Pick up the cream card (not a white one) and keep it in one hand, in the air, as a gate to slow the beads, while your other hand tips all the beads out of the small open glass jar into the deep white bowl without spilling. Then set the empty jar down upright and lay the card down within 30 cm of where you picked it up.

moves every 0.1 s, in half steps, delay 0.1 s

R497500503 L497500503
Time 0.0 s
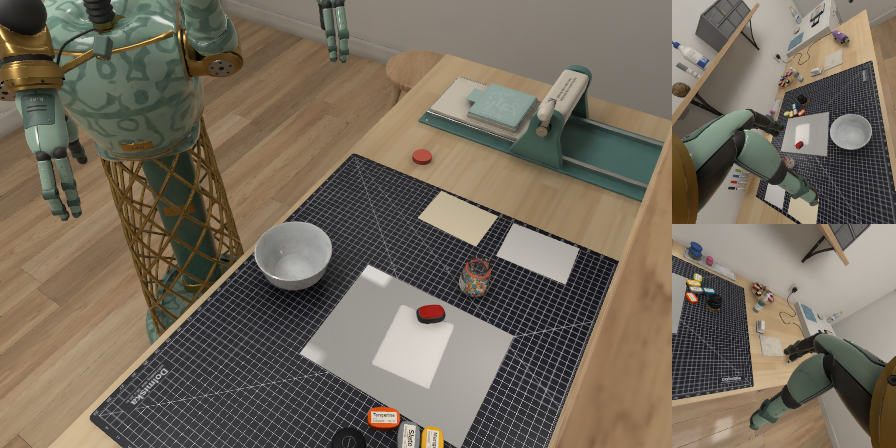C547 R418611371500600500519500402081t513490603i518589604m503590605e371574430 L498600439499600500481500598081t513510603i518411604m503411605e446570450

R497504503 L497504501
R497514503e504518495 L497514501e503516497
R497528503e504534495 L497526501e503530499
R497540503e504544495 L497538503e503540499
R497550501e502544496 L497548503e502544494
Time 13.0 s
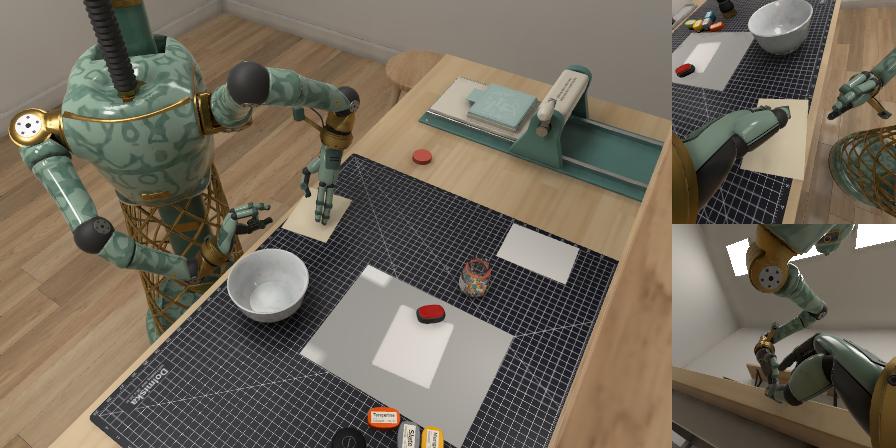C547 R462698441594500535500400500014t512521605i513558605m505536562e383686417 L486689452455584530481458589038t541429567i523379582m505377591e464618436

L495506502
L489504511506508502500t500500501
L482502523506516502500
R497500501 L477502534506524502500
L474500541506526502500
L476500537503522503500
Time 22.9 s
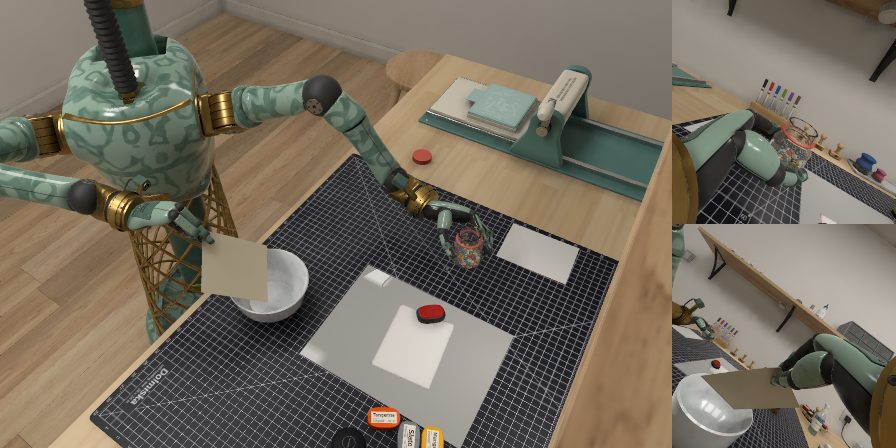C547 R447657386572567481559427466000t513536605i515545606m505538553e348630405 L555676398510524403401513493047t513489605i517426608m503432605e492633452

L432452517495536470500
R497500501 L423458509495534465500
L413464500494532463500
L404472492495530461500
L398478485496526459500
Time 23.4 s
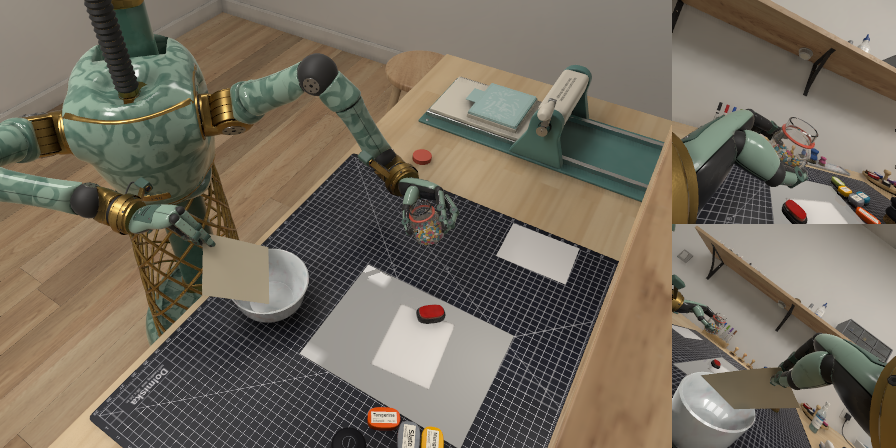C547 R447658386572566481558426465000t513536605i515545606m505538553e348632404 L534665400486521403412542522048t513489605i517426608m503432605e490625457

L392484478496522457500
L388492472496518457500
L386498467497516460500
L387504463499512461500
L389508460501508461500e463500448
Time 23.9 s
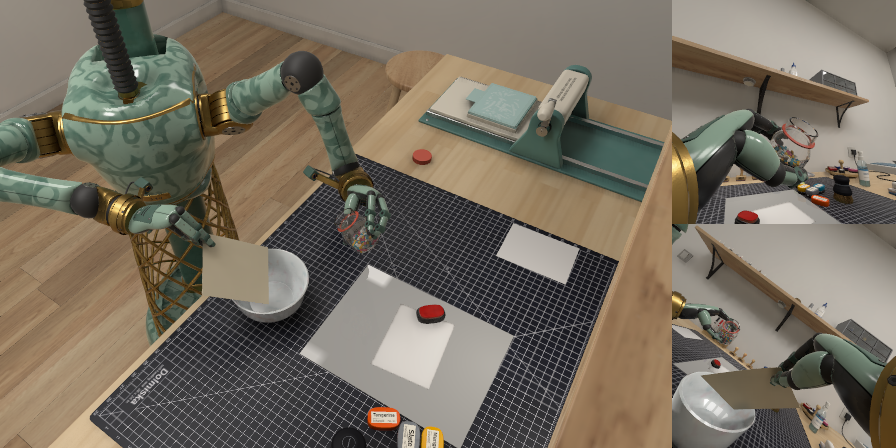C547 R447658386572566481558427465000t513536605i515545606m505538553e348632404 L505663393480526405439572533048t513489605i517426608m503432605e484621451

L392514459503506462500e457504443
L400518458505506467500t500484498i500501500m501508499
L410520462505504472500
L430516470503502477500
L453512482503502484500
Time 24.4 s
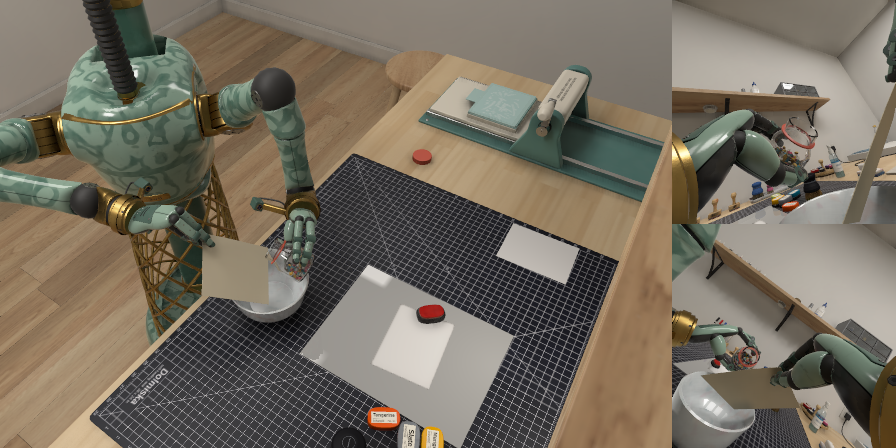C547 R447658386572566481558427465000t513536605i515545606m505538553e349632404 L481667383485534407462585537047t513489605i517427608m503432605e473621438

L475506492
hold
hold
hold
hold
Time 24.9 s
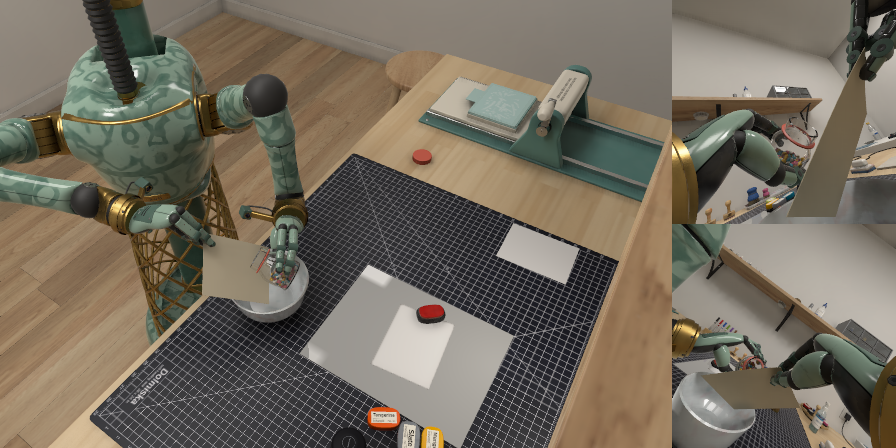C547 R447658386572566481558427465000t513536605i515545606m505538553e349632404 L476668380487536407469587538047t513489605i517427608m504432606e470622435

hold
hold
hold
hold
hold
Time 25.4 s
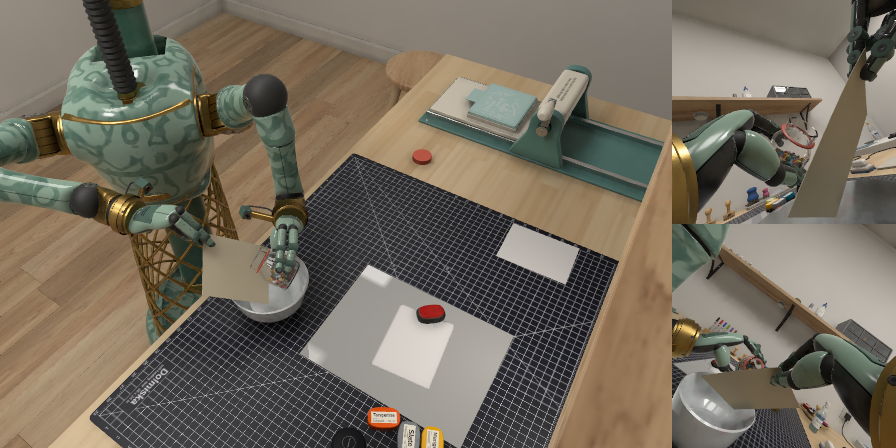C547 R447658386572566481558427465000t513536605i515545606m505538553e349632404 L476668380487536408469587538047t513489605i517427608m504432606e470622435

L497498501499498493500
L496498500497498486500
L496498500495500481500e503510493
L496498500493500475500e512510498
L497498503493500471500e513512499
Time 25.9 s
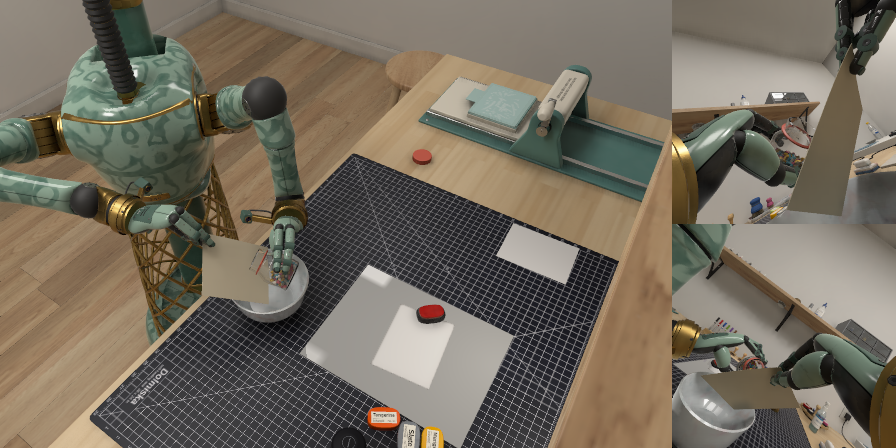C547 R447658386572566481558427465000t513536605i515545606m505538553e349632404 L475668380491534406479591535047t513489605i517427608m504431606e470623434

L497496503491500466500e513512499
L497496503489500465500e514514497
L495498502491500466500e512512498
L495498502491500466500e512512498
L494498504492500468500e511512500
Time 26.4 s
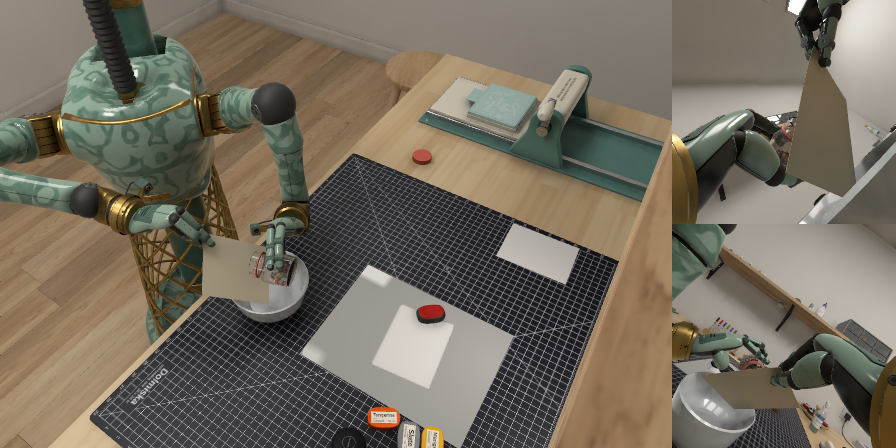C547 R447658386572566481558427465000t513536605i515545606m505538553e349632404 L475668380501528404505596528047t513489605i517427608m504431606e473625434

L494496504492500473500e512508503
L492494503492500473500e513504505
L492492503493500475500e512502507
L492492503494502478500e511502509
L492492503493502480500e513502510
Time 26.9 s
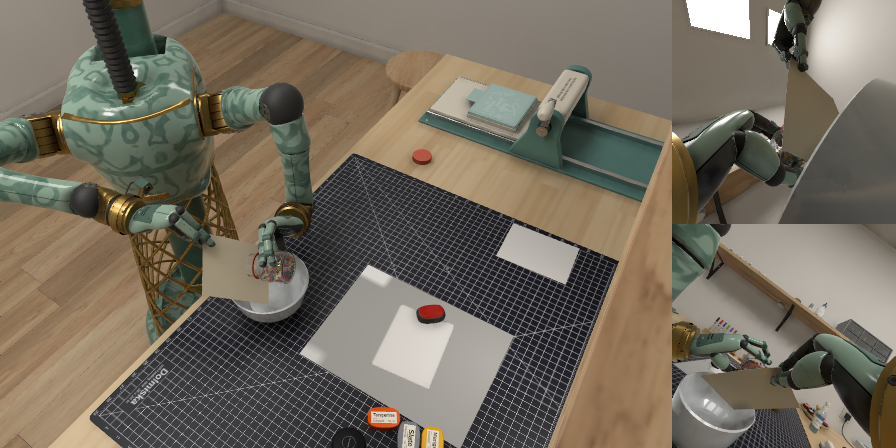C547 R447658386572566481558427465000t513536605i515545606m505538553e349632404 L474666380508519402533592520047t513489605i517427608m504431606e476626436

L494494504493500480500e513502510
L494494504493500480500e513502510
L492494503494500478500e513502510
L491494505496500479500e512502512
L491494505495500481500e512502512
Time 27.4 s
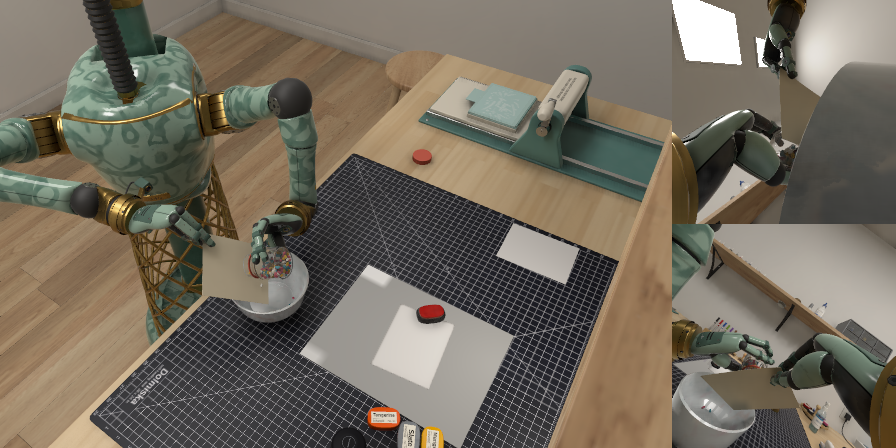C547 R447658386572566481558427465000t513536605i515545606m505538553e349632404 L473664380510511401551585515047t513489605i517427608m504431606e480626439

L492494503493500480500e512504512
L492494503493500480500e512504512
L492494503494500478500e512502512
L491494505494500478500e512502512
L491494505495500481500e513502514
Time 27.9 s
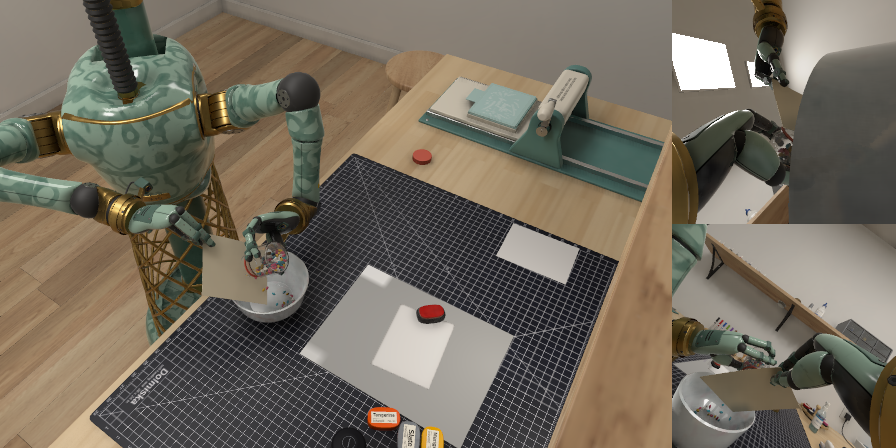C547 R447658386572566481558427465000t513536605i515545606m505538553e349632404 L471663381512503401566574510047t513489605i517427608m504431606e483626443

L492494503495500481500e512502514
L492492503493502480500
L494492504494502478500
L492494503494500478500
L493494501493500480500
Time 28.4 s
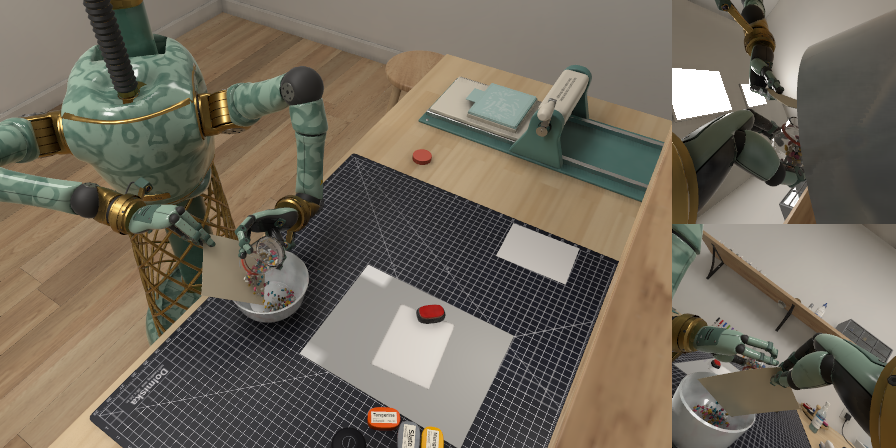C547 R447658386572566481558427465000t513536605i515545606m505538553e349632404 L470661381511496401579560506047t513489605i517427608m504431606e484625446

L495494502495500481500
L494492504495500481500
L494494504496500483500
L495496502497500488500
hold
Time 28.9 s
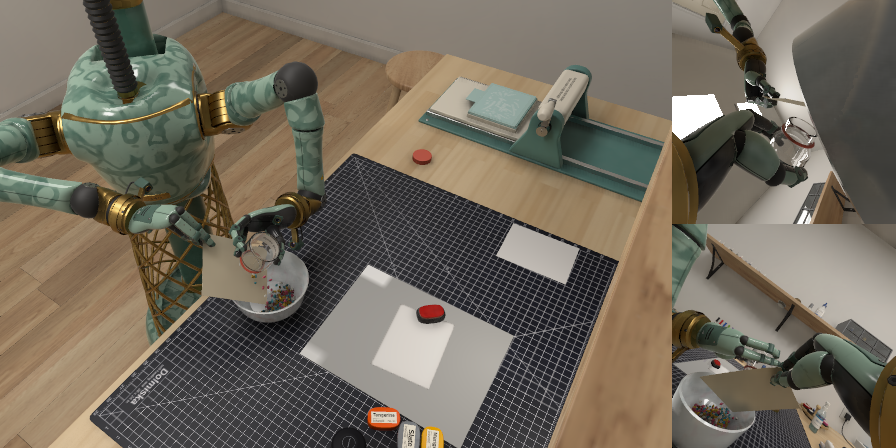C547 R447658386572566481558427465000t513536605i515545606m505538553e349632404 L469660382510489401589546504047t513489605i517427608m504431606e482623445

hold
hold
hold
hold
L498500504
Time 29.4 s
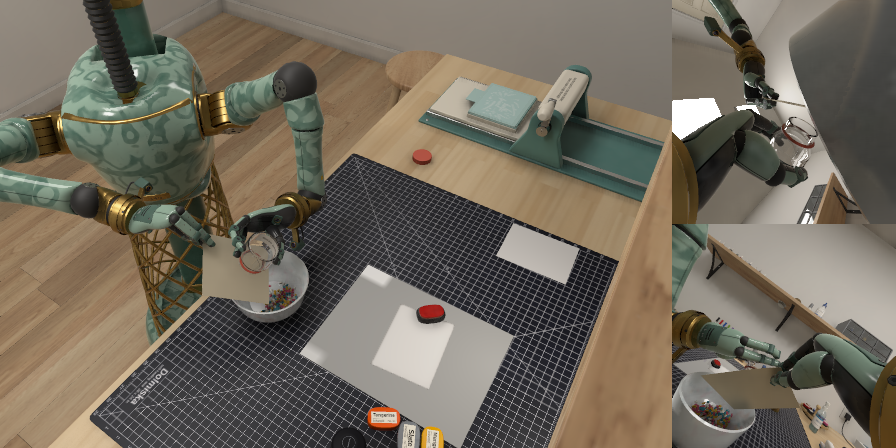C547 R447658386572566481558427465000t513536605i515545606m505538553e349632404 L469659381510489401589545504047t513489605i517426608m504431606e482622445

hold
hold
hold
L499500502501500507500
L502502501504500517500
L502506501506498526500
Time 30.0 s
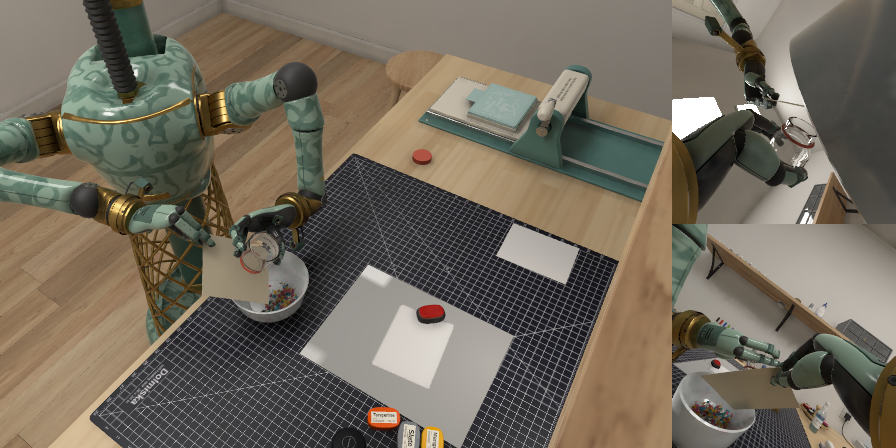C547 R447658386572566481558427465000t513536605i515545606m505538553e349632404 L469660382510489401588547504047t513489605i517426608m504431606e482623445

L504510500509498536500
L507512499512500544500
L512510498514500549500
L512510498516500550500
L511510500514502549500
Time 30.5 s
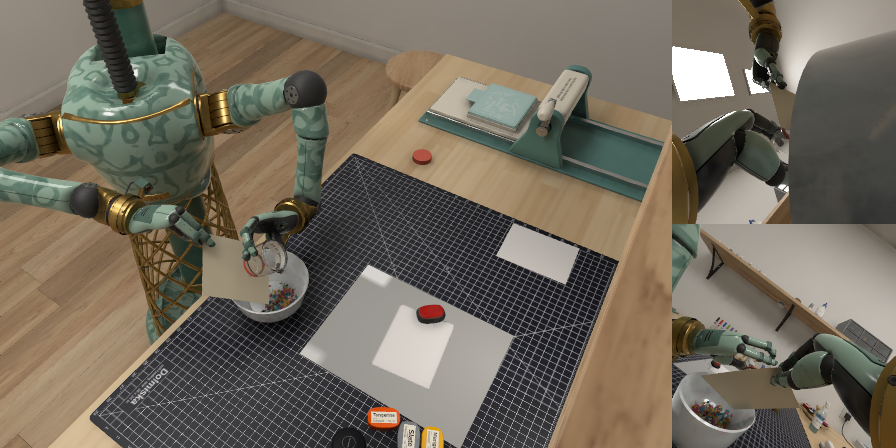C547 R447658386572566481558427465000t513536605i515545606m505538553e349632404 L471663381512503401566575510047t513489605i517426608m504431606e486627446

L511510500514502549500
L512510498513500551500
L515508500513498551500
R497496501 L526504500511498550500
R497480503 L562490502505494545500
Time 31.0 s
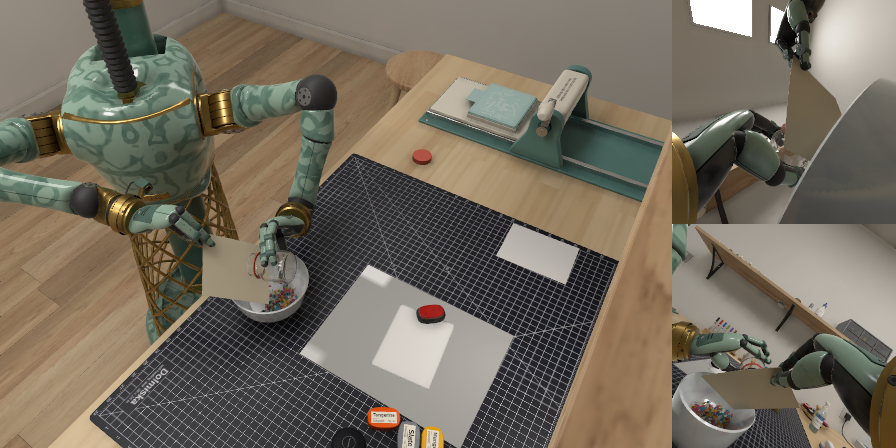C547 R447658386572566481558427465000t513536605i515545606m505538553e349632404 L475667380506521402524595522047t513489605i517427608m504431606e491631449

R500458506498498499500 L600478505499488543500
R510438517498492495500 L620476509496484542500
R522430531498486490500 L623480511494482541500
R537450546497480486500 L623484511493480543500
R552480561498476484500e541542476 L621488512491478546500e516526529
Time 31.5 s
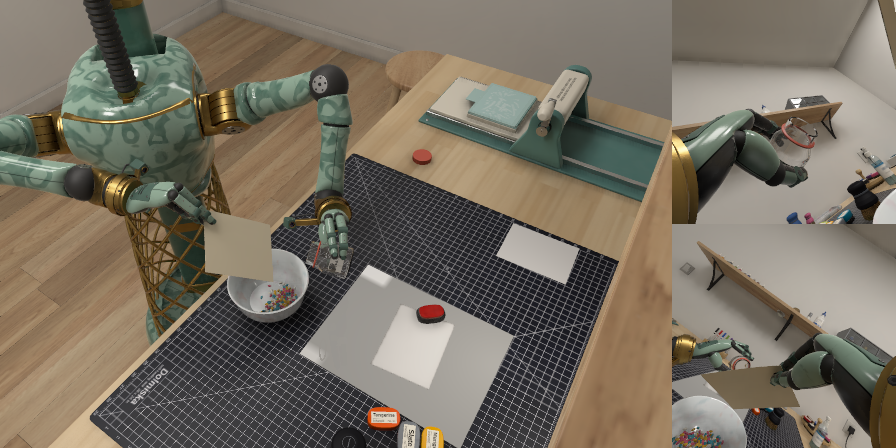C547 R449648388575564483558425468000t513536605i515545606m505538553e349626407 L498663381505523403485596522047t513489605i517426608m504431606e496633461

R558510568497476486500 L614496513492478549500
R558530568497478486500 L605504514493478547500
R554540566499480487500 L595510516491478546500
R553546566498484488500 L586516517491478548500
R550550562498486490500 L577524519492478549500
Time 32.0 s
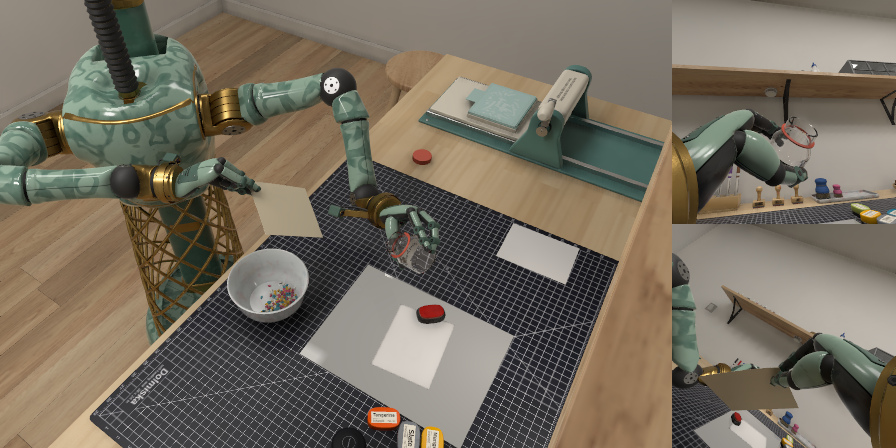C547 R466649407584554499553417482000t513536605i515545606m505538553e363640402 L532663383514521403438578508047t513489605i517426608m504431606e499639466

R544548555499486491500 L569528521493478547500
R532538542499490493500 L563534520493478547500
R521526528500494496500 L554538521493480547500
R508512516 L547544522493480547500
R500504506500498500500 L541548522493480547500
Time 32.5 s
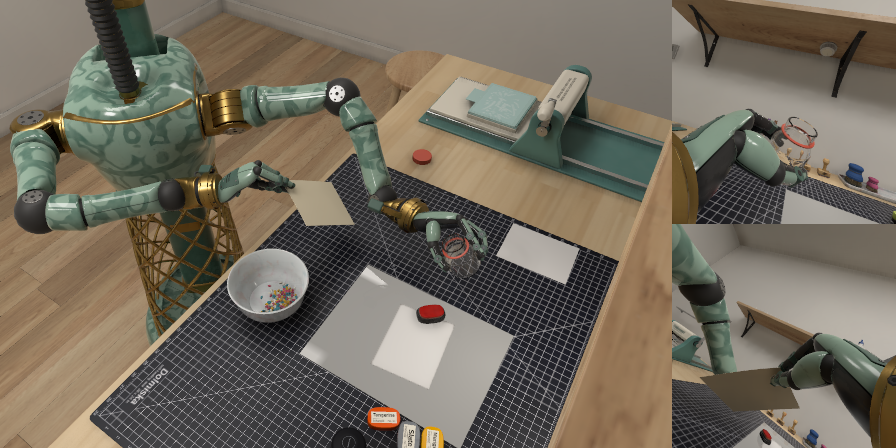C547 R478660420588548508548413488000t513536605i515545606m505538553e375656403 L552673388522522405410542489047t513489605i517426608m504431606e501644467

R497500503 L531548520495482543500
L523544516495484537500
L514540513497488527500
L508536512499492517500
L502532510500496511500
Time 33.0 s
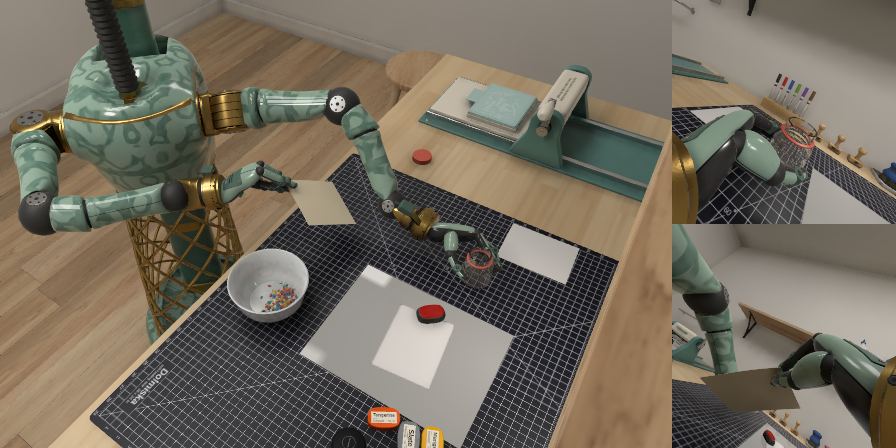C547 R478660420588548508548413488000t513536605i515545606m505538553e376656403 L561686392528526408404506473047t513489605i517426608m504431606e501647463

L498524506500498504500
L497512503
hold
hold
L494498504t501488499m500507499
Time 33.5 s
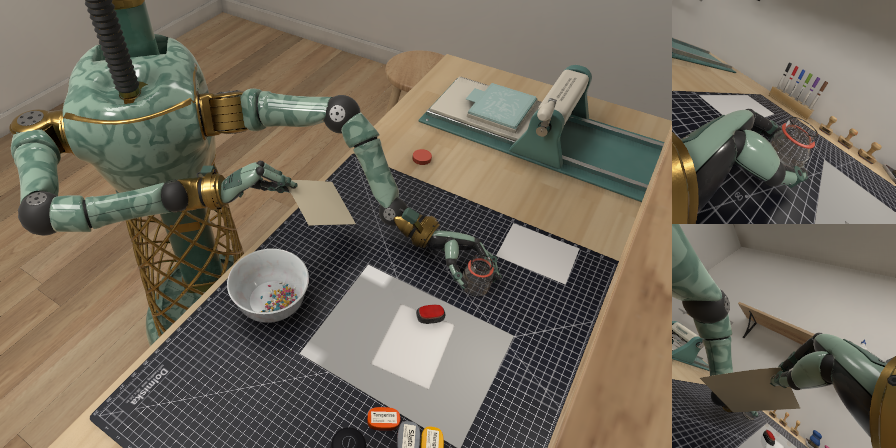C547 R478660420588548508548413488000t513536605i515545606m505538553e376656403 L562692393528528408404501471047t513489605i517426608m504431606e501649461

Lt500496500m500502500
Lt500501500i500499500m500499500
Lt500502500i500498500m500498500
Lt500503500m500497500
Lt500504500m500496500
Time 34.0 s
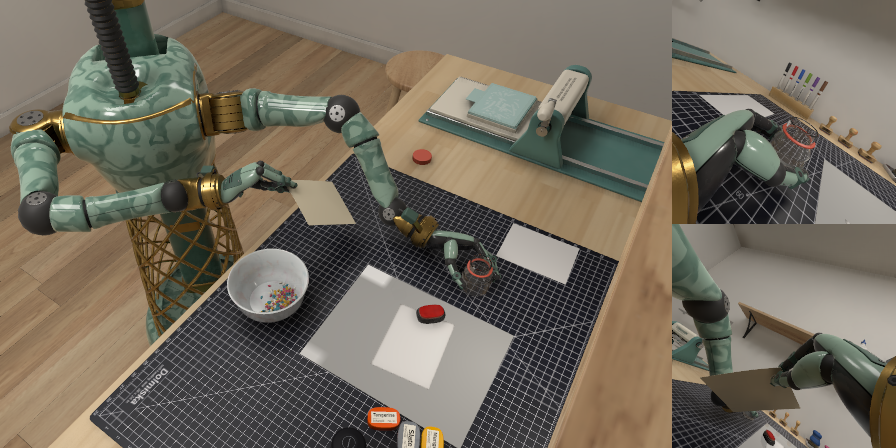C547 R478660420588548508548413488000t513536605i515545606m505538553e376656403 L562692393528528408404501471051t513491605i517425608m504429606e501649461

L497496503t500514500i500493499m500488500
Li500489498
Lt499509499i500488497m500492499
hold
Li500495498
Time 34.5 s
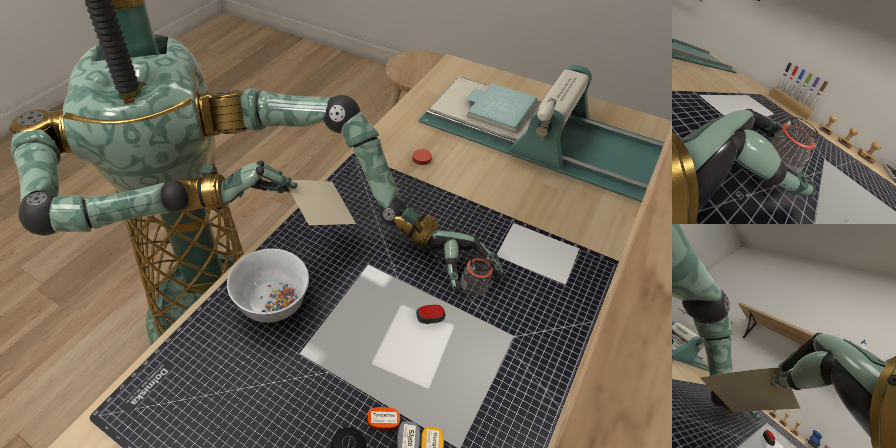C547 R478660420588548508548413488000t513536605i515545606m505538553e376656403 L562692393528528408404501471075t513504605i518415606m503418606e501649461

hold
Li500499500
Li500501500
R497500501e507492503 Li500504501
R500504504e511490505 Li500505501
